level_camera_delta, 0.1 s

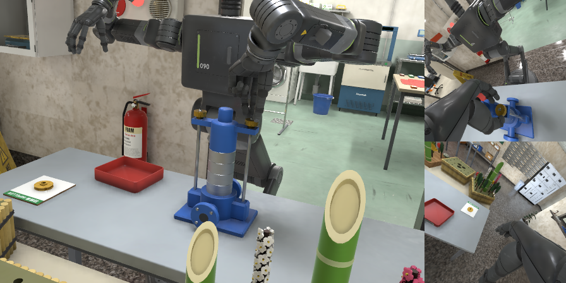R -376 132 1249, 0 100 0, -50 0 -86, 96, tips 15 -12 123, 21 106 124, 4 106 125, -13 107 122, -28 104 102. L 101 187 784, 0 100 1, 19 1 -98, 35, tips 15 -22 124, 24 -72 125, 6 -72 125, -10 -40 66, -22 -39 60. Base. Camera 455, 2 31 95, 100 -7 0

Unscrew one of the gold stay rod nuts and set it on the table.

R500500500500500500500 L500508499499542499501t500500500i500500500m500500500r500500499l500500499 B500500500
